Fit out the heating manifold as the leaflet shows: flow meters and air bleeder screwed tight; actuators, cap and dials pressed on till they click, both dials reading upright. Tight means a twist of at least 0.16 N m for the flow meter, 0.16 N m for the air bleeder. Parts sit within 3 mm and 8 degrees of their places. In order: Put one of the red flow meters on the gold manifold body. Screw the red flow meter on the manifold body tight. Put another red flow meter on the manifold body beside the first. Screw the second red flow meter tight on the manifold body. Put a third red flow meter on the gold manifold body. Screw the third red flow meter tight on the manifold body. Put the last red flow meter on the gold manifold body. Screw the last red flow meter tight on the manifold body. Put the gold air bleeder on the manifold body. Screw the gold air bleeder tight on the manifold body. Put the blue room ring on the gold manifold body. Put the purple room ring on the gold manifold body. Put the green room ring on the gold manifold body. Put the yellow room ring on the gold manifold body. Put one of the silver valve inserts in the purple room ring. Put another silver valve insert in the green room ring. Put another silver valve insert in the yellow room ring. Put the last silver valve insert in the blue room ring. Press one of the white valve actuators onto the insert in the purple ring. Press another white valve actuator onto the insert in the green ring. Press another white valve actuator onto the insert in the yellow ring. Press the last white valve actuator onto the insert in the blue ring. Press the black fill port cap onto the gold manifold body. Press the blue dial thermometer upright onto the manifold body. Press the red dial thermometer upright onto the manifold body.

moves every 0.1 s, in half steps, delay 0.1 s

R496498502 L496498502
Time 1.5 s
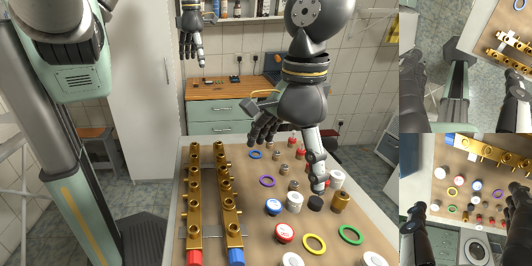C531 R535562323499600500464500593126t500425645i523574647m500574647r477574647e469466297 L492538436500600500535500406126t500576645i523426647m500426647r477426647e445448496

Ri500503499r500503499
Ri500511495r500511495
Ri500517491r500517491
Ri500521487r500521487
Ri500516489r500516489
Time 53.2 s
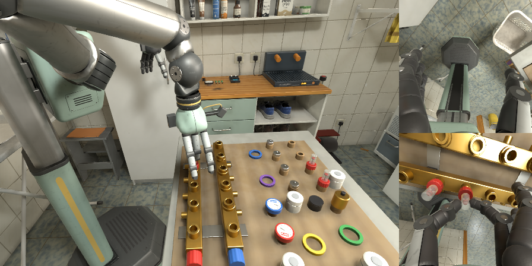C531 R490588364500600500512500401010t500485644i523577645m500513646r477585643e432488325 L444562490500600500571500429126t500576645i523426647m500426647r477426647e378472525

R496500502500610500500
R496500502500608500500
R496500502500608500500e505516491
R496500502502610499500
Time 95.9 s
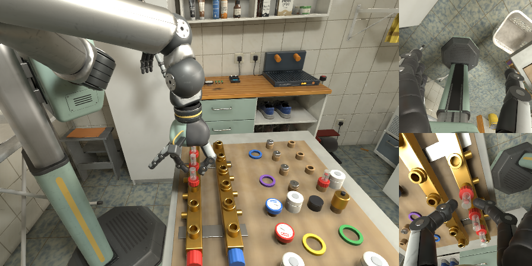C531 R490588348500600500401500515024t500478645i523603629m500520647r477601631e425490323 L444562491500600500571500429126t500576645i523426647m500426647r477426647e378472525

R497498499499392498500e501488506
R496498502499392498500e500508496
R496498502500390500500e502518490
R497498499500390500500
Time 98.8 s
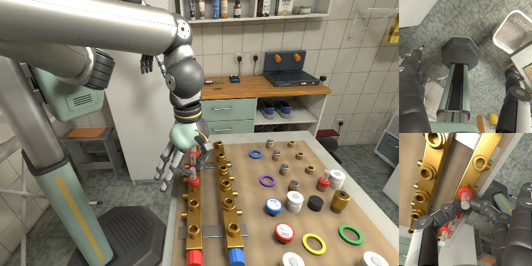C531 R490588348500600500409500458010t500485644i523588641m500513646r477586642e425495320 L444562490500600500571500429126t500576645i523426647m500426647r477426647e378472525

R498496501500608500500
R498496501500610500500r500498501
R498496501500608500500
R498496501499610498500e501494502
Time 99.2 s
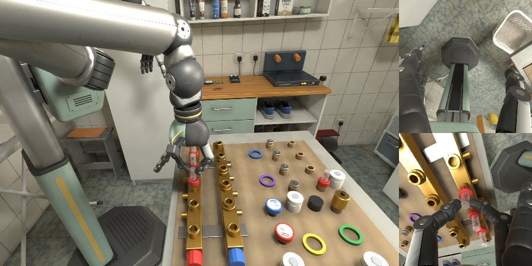C531 R490588348500600500407500537010t500485644i523589640m500513646r477584643e425495320 L444562490500600500571500429126t500576645i523426647m500426647r477426647e378472525

R498496501499608498500e499482507
R498496501500610500500
R497496499502610499500
R497496499502608499500
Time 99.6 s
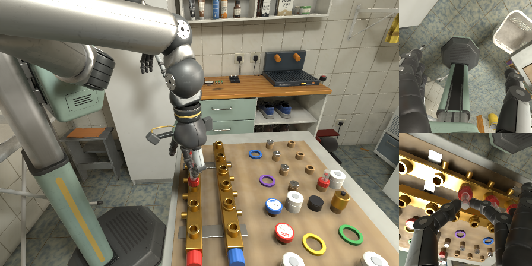C531 R490588348500600499464500593010t500485644i523589640m500513646r477582644e425494321 L444562490500600500571500429126t500576645i523426647m500426647r477426647e378472525

R497496499500608500500e503496503
R497496499500610500500e504484509
R497494499500608500500
R497496499500610500500
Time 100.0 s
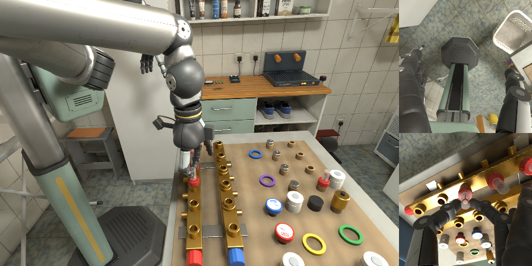C531 R490588348500600500544500590010t500485644i523589640m500513646r477582644e425494321 L444562490500600500571500429126t500576645i523426647m500426647r477426647e378472525

R497496499500608500500
R497494499500610500500
R497496499500610500500e501486506
R497496499500610500500
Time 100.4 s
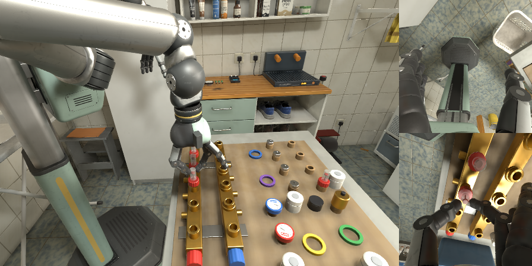C531 R490588348499600500596501529010t500485644i523589640m500513646r477582644e425496320 L444562490500600500571500429126t500576645i523426647m500426647r477426647e378472525

R496494500500610500500
R497494499500600500500
R496496500500564500500
hold
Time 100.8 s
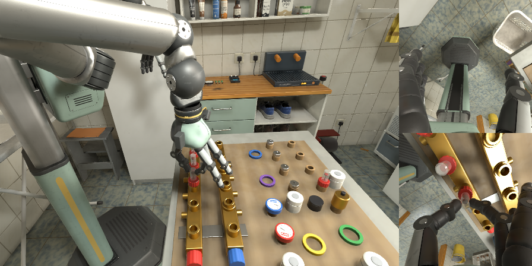C531 R490588348499600500588501452010t500485644i523589640m500513646r477582644e425495320 L444562490500600500571500429126t500576645i523426647m500426647r477426647e378472525

hold
R496494500500500500500
Rt500510496m500484493r500499500
Rt500503499m500494498
R496494500500498500500t500499500m500501500r500501500
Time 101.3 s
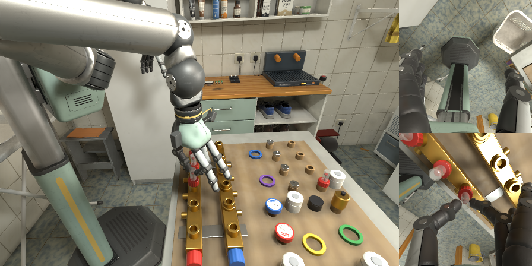C531 R490588348500600500582500443010t500485644i523589640m500513646r477581644e425495320 L444562490500600500571500429126t500576645i523426647m500426647r477426647e378472525

R496496502500496500500r500501500
R498496501500494500500t500499500
R497498499500492500500m500500499
R497498499500482500500t500497499m500502499
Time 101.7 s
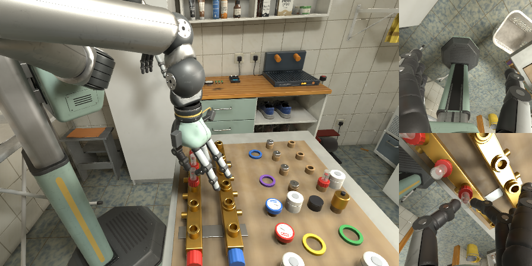C531 R490588348499600500584501446014t500483645i523589640m500515647r477582644e425495320 L444562490500600500571500429126t500576645i523426647m500426647r477426647e378472525

R498498501500446500500t500496499m500504499
R498498501499410498500m500503500
R496498500499394498500t500498500i500505496m500503500r500508495
R496498500500392500500t500499501i500507495m500502501r500514491
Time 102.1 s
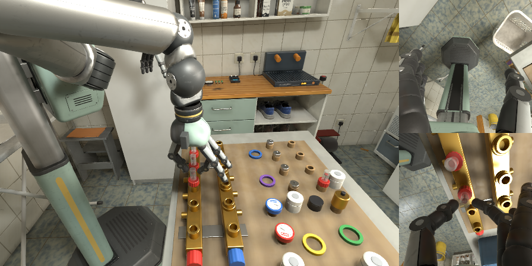C531 R490588348500600500600500491021t500480644i523589640m500518646r477582644e425493321 L444562490500600500571500429126t500576645i523426647m500426647r477426647e378472525

R496498500500392500500i500510492r500515490
R498498501500390500500i500509493r500511492
R497498499500392500500i500504496r500508493
R497498499500390500500i500504496
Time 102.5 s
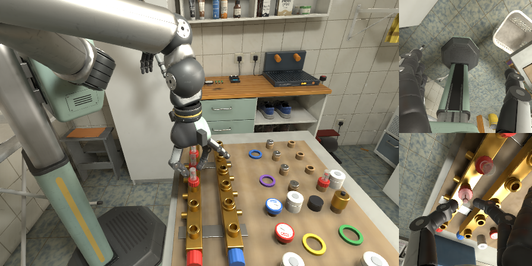C531 R490588348500600500575500566023t500479645i523598633m500520647r477598633e425490323 L444562490500600500571500429126t500576645i523426647m500426647r477426647e378472525

R496498500499390498500i500503497r500504497e501498502
R496498502499390498500e500520489
R498498501500392500500
R497498499500392500500i500501499
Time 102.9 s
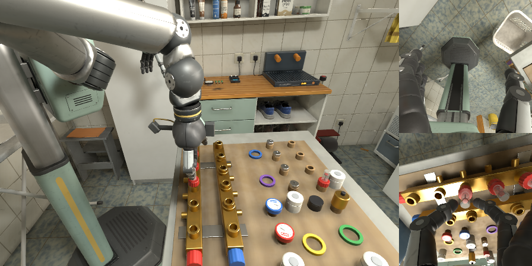C531 R490588348500600500501500600023t500479645i523602630m500520647r477603629e425490323 L444562490500600500571500429126t500576645i523426647m500426647r477426647e378472525

R497498499500392500500e502488506
R496498502500392500500e502508495
R498498501499392498500e502516490
R497498499499392498500
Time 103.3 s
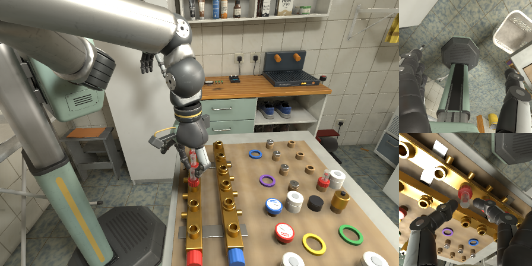C531 R490588349500600500428500569023t500479645i523602629m500520647r477602629e425489323 L444562491500600500571500429126t500576645i523426647m500426647r477426647e378472525

R497498499500392500500
R496498500498392501500e503490507
R496498502499390498500e501508497
R498498501499392498500e500516489
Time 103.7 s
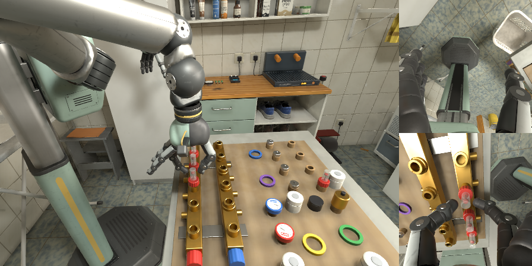C531 R490588348500600500400500495023t500479645i523602629m500520647r477602629e425488324 L444562490500600500571500429126t500576645i523426647m500426647r477426647e378472525

R497498499500392500500
R497498499500392500500
R496498500500392500500e501490508
R496498502499390498500e501514493
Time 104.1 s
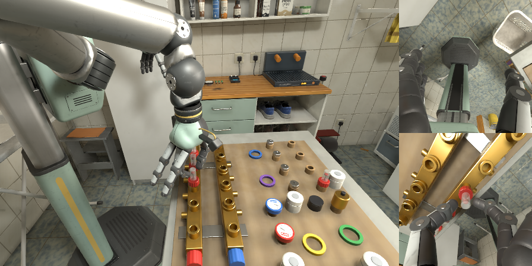C531 R490588348500600500435500424023t500479645i523602629m500520647r477602629e425488323 L444562490500600500571500429126t500576645i523426647m500426647r477426647e378472525

R498498501499390498500e500516491
R497498499500390500500
R497500499500392500500
R497500499500400500500e504490505
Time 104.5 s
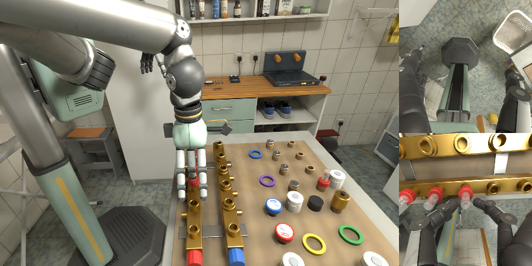C531 R490588348500600500523500403023t500479645i523602629m500520647r477602629e425488324 L444562490500600500571500429126t500576645i523426647m500426647r477426647e378472525

R496500500500438500500
R496498500500476500500
hold
hold
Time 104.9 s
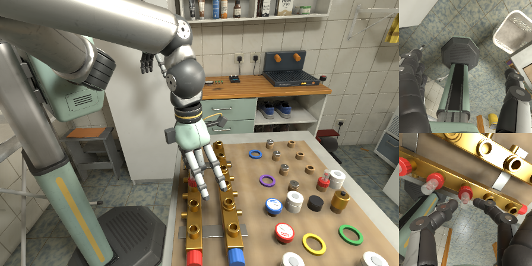C531 R490588348499600500549501413023t500479645i523602629m500520647r477602629e425488324 L444562490500600500571500429126t500576645i523426647m500426647r477426647e378472525

R497498499499502498500t500501500m500498500
R497498499499504498500t500505500m500495500
R496498502500504500500m500495500
R496498502500504500500t500505500m500495500
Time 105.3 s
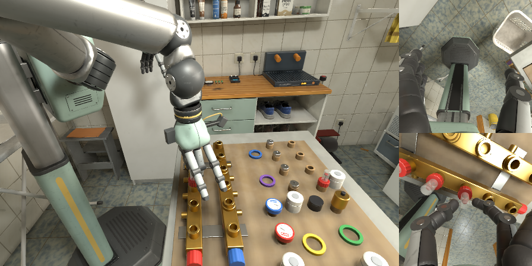C531 R490588348500600500548500412018t500481645i523602629m500517647r477602629e425488324 L444562490500600500571500429126t500576645i523426647m500426647r477426647e378472525

R497498499500508500500t500501500m500498500
R497498499500520500500t500505498i500498502m500492497r500499501
R497498499500554500500t500510496i500496504m500484493r500496504
R498498501500588500500t500515494i500494505m500478490r500494505
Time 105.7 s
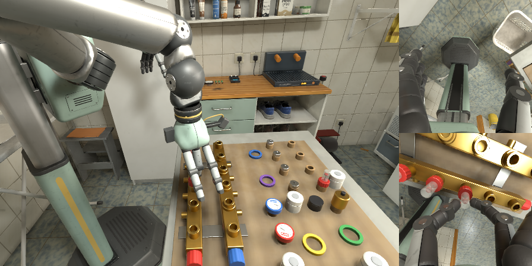C531 R490588348500600500536500407012t500484645i523602630m500514646r477602630e425488324 L444562490500600500571500429126t500576645i523426647m500426647r477426647e378472525

R496498502502604499500t500514494i500494505m500480490r500493506
R496498502502608499500t500514494i500494505m500480490r500494505e500520489
R498498501500610500500i500494505r500494505
R498496501500610500500i500493505r500494504
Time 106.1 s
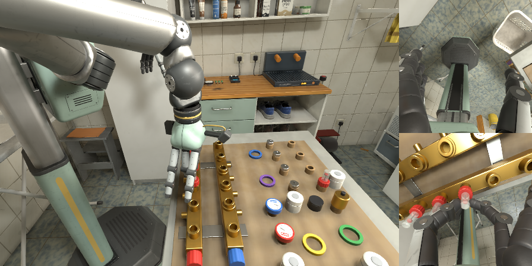C531 R490588348500600501460501408010t500485644i523595635m500513646r477595636e425491322 L444562490500600500571500429126t500576645i523426647m500426647r477426647e378472525

R498496501500610500500r500495503
R498498501500608500500e502518490
R498496501500610500500i500497502r500495503
R498496501500608500500i500496502r500494503
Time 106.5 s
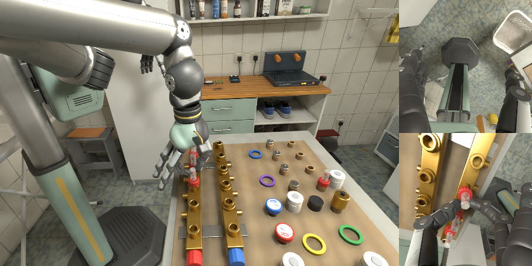C531 R490588348500600500405500468010t500485644i523589640m500513646r477589640e425494320 L444562490500600500571500429126t500576645i523426647m500426647r477426647e378472525

R497496499500608500500e502490506
R497496499500610500500r500496502
R498496501500610500500i500496502r500495502
R497496499500610500500
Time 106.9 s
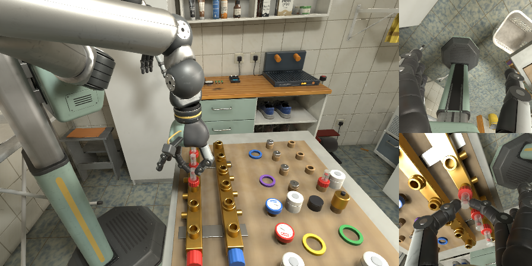C531 R490588348500600500412500547010t500485644i523585642m500513646r477582643e425494320 L444562491500600500571500429126t500576645i523426647m500426647r477426647e378472525

R497496499500608500500
R497496499500608500500i500497501r500498501e501486506
R497496499499610498500
R497496499500610500500i500497501
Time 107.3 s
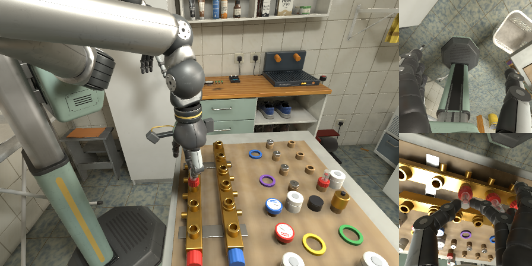C531 R490588348500600500474500597010t500485644i523580644m500513646r477578645e425495320 L444562490500600500571500429126t500576645i523426647m500426647r477426647e378472525

R497496499502608499500
R497496499500608500500
R497496499500608500500e504490505
R497496499500610500500e502480510
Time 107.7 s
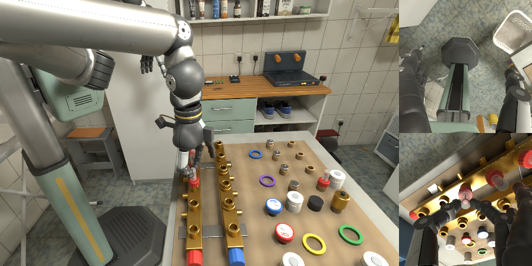C531 R490588348500600500553500585010t500485644i523578645m500513646r477578645e425496320 L444562490500600500571500429126t500576645i523426647m500426647r477426647e378472525

R496496500500610500500
R497496499500610500500
R497496499500608500500
R497496499500610500500
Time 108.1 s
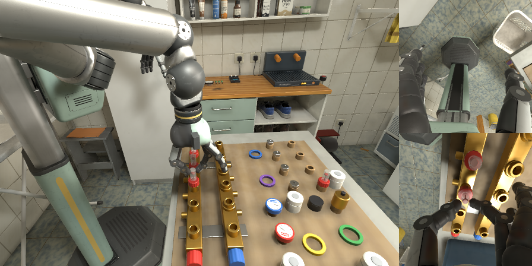C531 R490588348499600500598501519010t500485644i523578645m500513646r477578645e425495320 L444562490500600500571500429126t500576645i523426647m500426647r477426647e378472525

R497496499500608500500e502490506
R497496499500602500500
R496496502500564500500e499492503
hold
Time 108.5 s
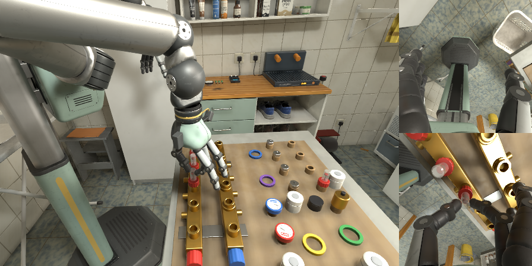C531 R490588348499600500584501446010t500485644i523578645m500513646r477578645e425495320 L444562491500600500571500429126t500576645i523426647m500426647r477426647e378472525

R497496499500504500500
hold
hold
R496496500499498498500t500510496m500484494
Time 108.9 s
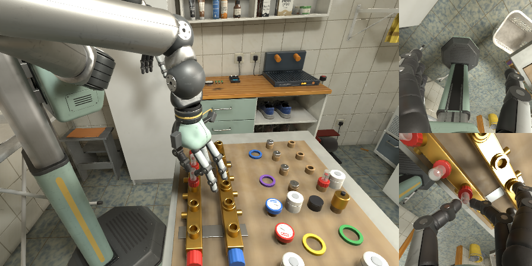C531 R490588348499600500582501442010t500485644i523578645m500513646r477578645e425494321 L444562490500600500571500429126t500576645i523426647m500426647r477426647e378472525

Rt500504499m500495498
R497496499500496500500t500499500m500501500
R498496501500494500500
R498496501500492500500t500499500
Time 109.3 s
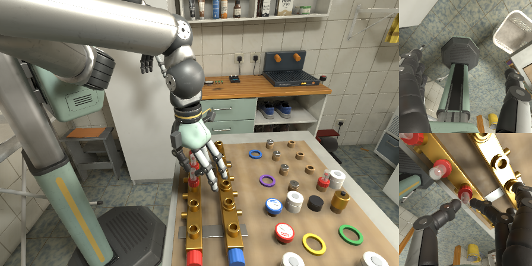C531 R490588348500600500583500445013t500483645i523578645m500514646r477578645e425494321 L444562490500600500571500429126t500576645i523426647m500426647r477426647e378472525

R497498499500482500500m500500499
R496498500500446500500t500497499m500503499
R496498500500410500500t500493499i500508496m500507500r500508496
R496498500500394500500t500489500i500514492m500511501r500514492
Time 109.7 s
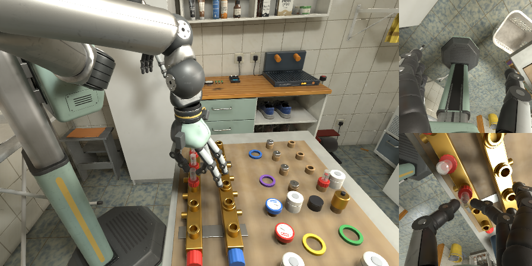C531 R490588348500600500596500471017t500481644i523579645m500516645r477578645e425493321 L444562490500600500571500429126t500576645i523426647m500426647r477426647e378472525

R498498501500390500500i500514492r500514492
R498498501500390500500i500513491m500506501r500513491
R497498499500390500500i500511492r500510493
R496498500500390500500i500509493r500508494e501496502
